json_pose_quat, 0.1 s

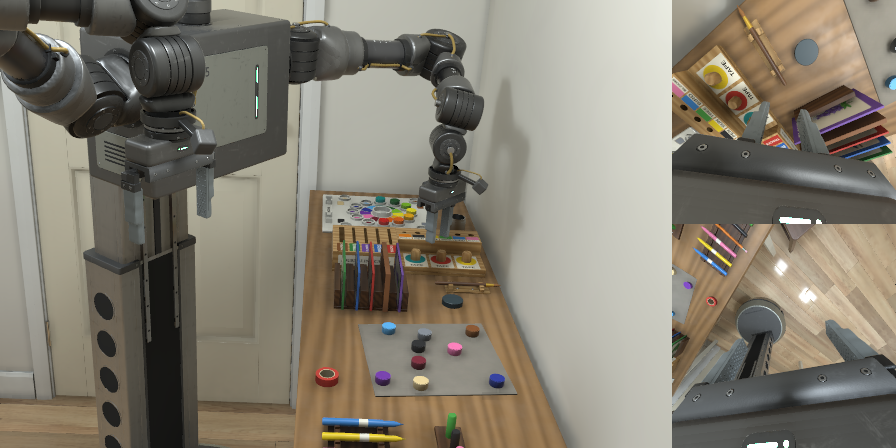R 361 -348 406, 0 0 -100, 0 -100 0, 110. L 360 429 133, 0 0 -100, -14 -99 0, 40. Base. Camera 1106 -1029 833, -53 75 -39, 81 59 5
{"right": {"position": [0.361, -0.348, 0.406], "rotation": [0.000, 1.000, 0.000, 0.000], "gripper": 0.110}, "left": {"position": [0.360, 0.429, 0.133], "rotation": [0.002, -0.998, 0.068, 0.000], "gripper": 0.040}, "base": [0.000, 0.000, 0.000]}

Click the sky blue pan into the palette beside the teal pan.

{"right": {"position": [0.361, -0.349, 0.406]}, "left": {"position": [0.384, 0.376, 0.133], "rotation": [-0.001, -0.991, 0.135, 0.002]}}
